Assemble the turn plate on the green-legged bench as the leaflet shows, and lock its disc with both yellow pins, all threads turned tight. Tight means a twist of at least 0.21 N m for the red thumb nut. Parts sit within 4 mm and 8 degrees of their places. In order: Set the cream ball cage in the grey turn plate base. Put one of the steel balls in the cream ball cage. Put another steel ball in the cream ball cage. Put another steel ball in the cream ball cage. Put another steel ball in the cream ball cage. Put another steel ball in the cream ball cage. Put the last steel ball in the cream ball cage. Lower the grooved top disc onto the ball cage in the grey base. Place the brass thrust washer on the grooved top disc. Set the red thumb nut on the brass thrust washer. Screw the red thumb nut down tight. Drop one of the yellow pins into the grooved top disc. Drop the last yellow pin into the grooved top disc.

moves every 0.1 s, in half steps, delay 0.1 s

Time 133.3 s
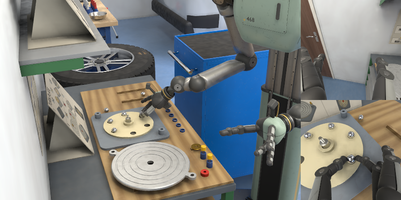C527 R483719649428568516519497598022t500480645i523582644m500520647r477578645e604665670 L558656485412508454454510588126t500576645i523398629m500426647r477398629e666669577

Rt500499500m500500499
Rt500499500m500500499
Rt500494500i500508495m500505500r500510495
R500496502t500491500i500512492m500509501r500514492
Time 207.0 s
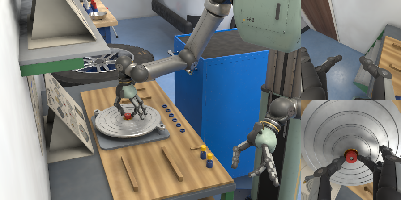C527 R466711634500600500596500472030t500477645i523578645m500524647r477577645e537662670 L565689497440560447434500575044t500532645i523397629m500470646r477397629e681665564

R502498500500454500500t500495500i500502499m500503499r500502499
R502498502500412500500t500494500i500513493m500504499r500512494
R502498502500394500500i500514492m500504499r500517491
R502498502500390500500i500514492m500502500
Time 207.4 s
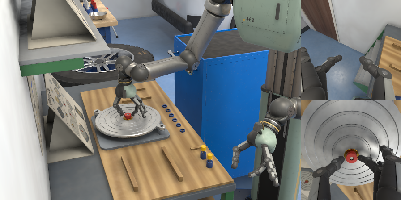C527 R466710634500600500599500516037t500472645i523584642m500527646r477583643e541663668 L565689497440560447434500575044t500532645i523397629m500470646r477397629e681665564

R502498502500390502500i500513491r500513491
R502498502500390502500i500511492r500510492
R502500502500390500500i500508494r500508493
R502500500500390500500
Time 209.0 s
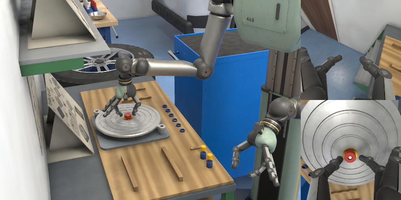C527 R466710634500600500403500477040t500470645i523601631m500528646r477602629e553667654 L565689497440560447434500575044t500532645i523397629m500470646r477397629e681665564

R502498500500390500500
R504500499500390500500
R502498502500392500500
R502498502502392500500
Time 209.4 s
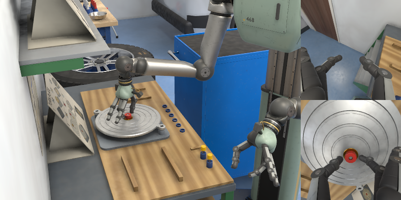C527 R466710634500600500459500409040t500470645i523601631m500528646r477602629e552666648 L565689497440560447434500575044t500532645i523397629m500470646r477397629e681665564

R502498500500392500500e486490472
R502498500500390500500
R502498502500390500500
R502500502500390500500
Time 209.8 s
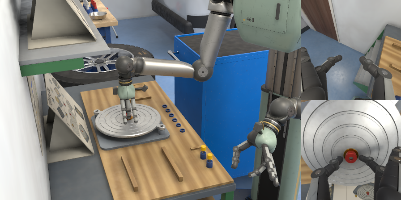C527 R466710634500600500539500408040t500470645i523601631m500528646r477602629e549665642 L565689497440560447434500575044t500532645i523397629m500470646r477397629e681665564

R502498500500390500500
R502498502500390500500
R502498502500392500500e492494490
R502498502500400500500e498500500
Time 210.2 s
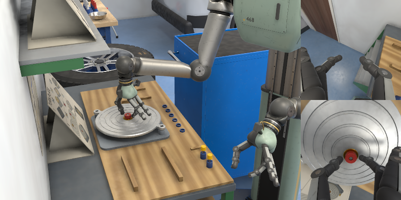C527 R466710634500600499594500466040t500470645i523601631m500528646r477602629e547662638 L565689497440560447434500575044t500532645i523397629m500470646r477397629e682665564

R502498502502434500500
hold
hold
hold
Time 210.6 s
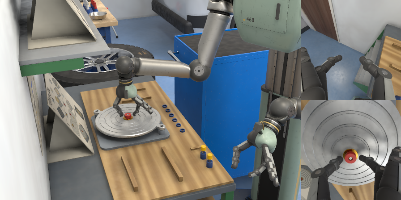C527 R466710634500600500600500505040t500470645i523601631m500528646r477602629e546662638 L565689497440560447434500575044t500532645i523397629m500470646r477397629e682665564

hold
R500498502498464500500t500504500i500502498m500497500e500500502
R500498502498432500500t500507500m500494500
R502500502500448502500t500511500m500490500
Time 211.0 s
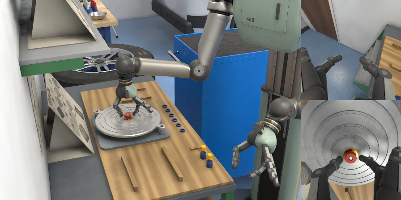C527 R466710634500600500596500528036t500473645i523600631m500526646r477602629e546662638 L565689497440560447434500575044t500532645i523397629m500470646r477397629e682665564

R502500500500480502500t500511500m500489500
Rt500507498i500502498m500491498r500499502
Rt500514494i500499501m500479491r500497503
Rt500523488i500496503m500466481r500494505
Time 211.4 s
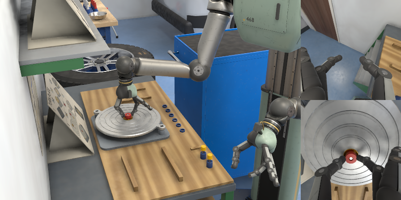C527 R466711634499600500593501537025t500478645i523599632m500521647r477602630e546662638 L565689497440560447434500575044t500532645i523397629m500470646r477397629e682665564

R502498500500508500500t500526487i500494505m500463479r500494505
R500498500500546500500t500528487i500493505m500462479r500494505
R502496500500586500500t500527488i500493505r500494505
R502496502500604500500r500493505
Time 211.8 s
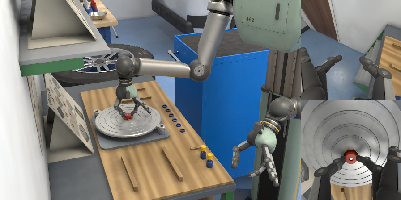C527 R466711634500600500600500504023t500479644i523592638m500520646r477595635e547663640 L565689497440560447434500575044t500532645i523397629m500470646r477397629e682665564

R500496502500606500500i500494504r500493505
R500496500500608500500i500495503r500493504
R500496500498608502500r500493504
R500496500498608502500
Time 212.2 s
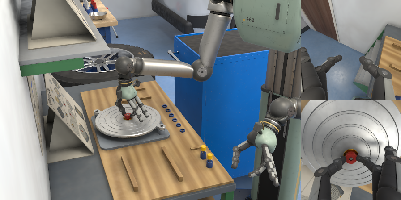C527 R466711634500600500572500430023t500479644i523586641m500520646r477587641e550666645 L565689497440560447434500575044t500532645i523397629m500470646r477397629e682665564

R500496500500606502500t500526488i500497502r500494503
R500496500500608500500
R498496500500608500500r500495502
R498496500500610502500i500499500r500496502
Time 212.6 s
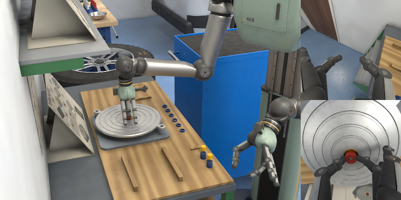C527 R466711634501600500499500400023t500479644i523584643m500520646r477581644e552667650 L565689497440560447434500575044t500532645i523397629m500470646r477397629e681665564

R498496500500608502500
R498496502498608502500
R497496503498608502500i500498501
R497496503500608500500
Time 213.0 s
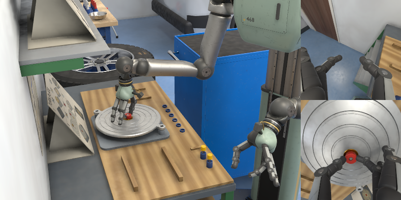C527 R466711634500600500426500432023t500479644i523583643m500520646r477578645e553668655 L565689497440560447434500575044t500532645i523397629m500470646r477397629e681665564

R497496503500606500500
R497496503500608502500
R497496503500606502500
R497496503500608502500
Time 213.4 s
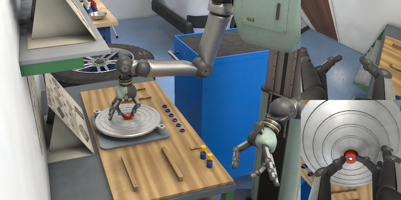C527 R466711633500600500400500506023t500479644i523581644m500519646r477578645e551667659 L565689497440560447434500575044t500532645i523397629m500470646r477397629e681665564

R497496503498608500500
R497496505498610500500
R499496504500608502500
R499496504500610502500
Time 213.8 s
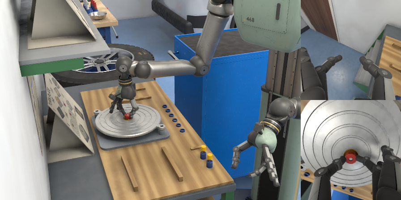C527 R466711633500600500436500577023t500479644i523581644m500519646r477578645e548667663 L565689497440560447434500575044t500532645i523397629m500470646r477397629e681665564

R499496504500608500500
R498494502500608500500
R498494502500610500500
R498494502498606500500
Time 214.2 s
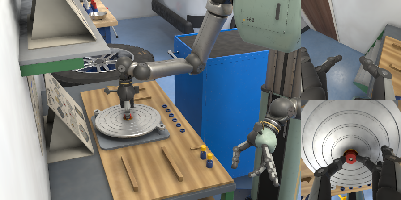C527 R466711634500600500502500600023t500479644i523581644m500520646r477578645e545665666 L565689497440560447434500575044t500532645i523397629m500470646r477397629e681665564

R498494502498602500500
R498494502500588500500
R498494502500568500500
R498494502500558500500
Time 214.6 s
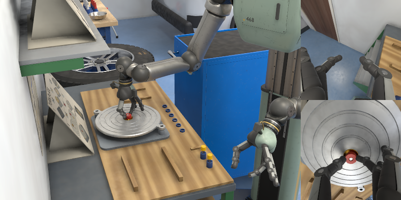C527 R467711634500600500569500572023t500479644i523581644m500520646r477578645e540663668 L565689497440560447434500575044t500532645i523397629m500470646r477397629e682665564

R498494502500556500500e492496502
R498494502500556500500
R500494500498554500500e499500496
R500494500498536500500
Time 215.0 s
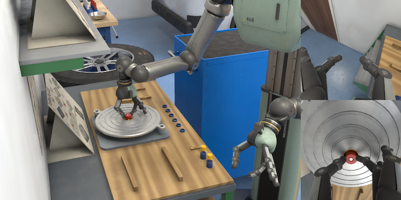C527 R466711634500600500592500539023t500480644i523581644m500520646r477578645e539663669 L564689497440560447434500575044t500532645i523397629m500470646r477397629e682665564

R502496498500514500500
hold
hold
R502496500
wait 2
R502494500t500513495m500479491
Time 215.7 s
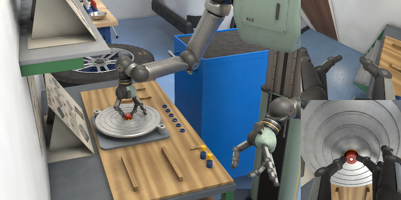C527 R466711634500600500594500535024t500479644i523581644m500521646r477578645e539663669 L564689497440560447434500575044t500532645i523397629m500470646r477397629e681665564

Rt500499500m500499500
Rm500501500
R502494500t500499500
Rt500499500
Rt500499500m500499500
Rt500495500i500501499m500503499r500502499
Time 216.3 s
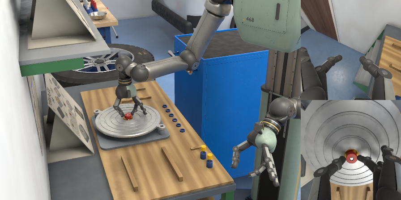C527 R466711634500600500594500534029t500477645i523581644m500524647r477578645e538662669 L565689497440560447434500575044t500532645i523397629m500470646r477397629e681665564

R502498500500492500500t500493500i500511493m500506499r500513493
R502498500500454500500i500516490m500506499r500518489
R502498502500412500500i500513491m500504500r500518488
R502498502500392500500i500512491m500501500r500513491
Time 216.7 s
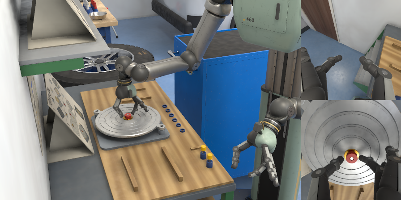C527 R466711634500600500577500563040t500471645i523594636m500529646r477593637e541663668 L565689497440560447434500575044t500532645i523397629m500470646r477397629e681665564

R502498502500390500500i500508494r500509493
R502500502500388502500t500499500i500507495
R502496502500396502500
R506478499500436500500i500501499
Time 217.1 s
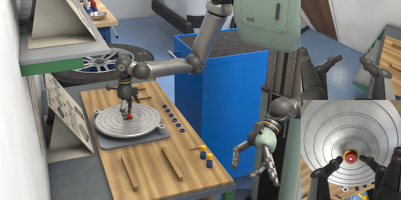C527 R466710634500600500507500600041t500470645i523602629m500529646r477602630e546666665 L565689497440560447434500575044t500532645i523397629m500470646r477397629e681665564

R511460494498474502500r500501499
R535456474494486511500i500501499
R562458454490482519500i500502498
R580472442489478523500
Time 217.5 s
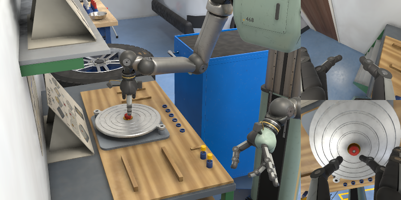C527 R473702628492600495489504599041t500470645i523601631m500529646r477603629e552667669 L564689497440560447434500575044t500532645i523397629m500470646r477397629e681665564

R583484439487476523500
R583494437487474523500
R582500435487474525500
R581502438487474523500
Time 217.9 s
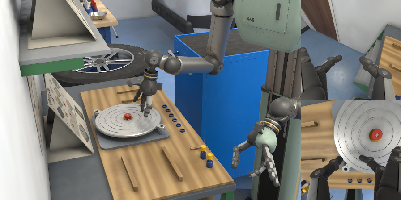C527 R490700614476596483469509595041t500470645i523601631m500529646r477603629e571670672 L565689497440560447434500575044t500532645i523397629m500470646r477397629e681665564

R585502437487474523500
R585504437485474526500
R583504439485474526500
R583502439487474523500e630468485
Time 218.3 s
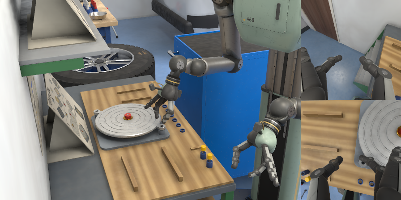C527 R508700600464588468450511586041t500470645i523601631m500529646r477603629e596667671 L565689497440560447434500575044t500532645i523397629m500470646r477397629e681665564

R583502437487474525500e595466523
R582504435485474526500e566468543
R581506438485474524500e550470542
R583508437485472524500
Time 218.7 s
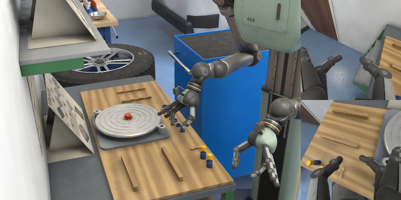C527 R525701586457576452433508573041t500470645i523601631m500529646r477603629e612661678 L565689497440560447434500575044t500532645i523397629m500470646r477397629e681665564

R583512437485472524500
R578520442487474523500
R569528448488478521500
R548536465491484514500
